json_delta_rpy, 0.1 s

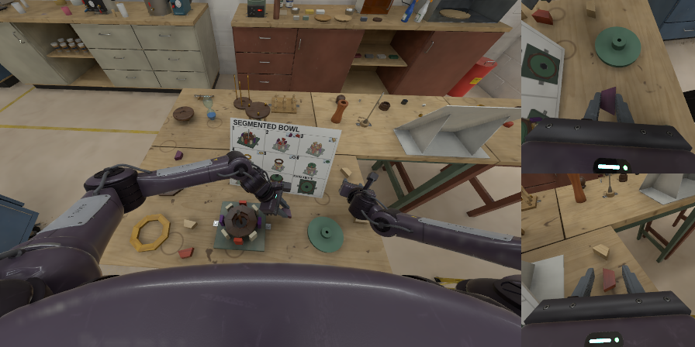R 499 -389 68, 75 -32 -59, -39 -92 0, 51. L 377 -95 72, -17 -57 -81, -96 28 0, 26. Base. Head 0 56. Camera 126 -2 703, 56 0 -83, 0 -100 0

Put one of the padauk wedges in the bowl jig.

{"left": {"position": {"x": 0.5, "y": 2.4, "z": 6.4}, "rotation": {"roll": -0.3, "pitch": 0.0, "yaw": 4.0}, "grip": 0.00}}
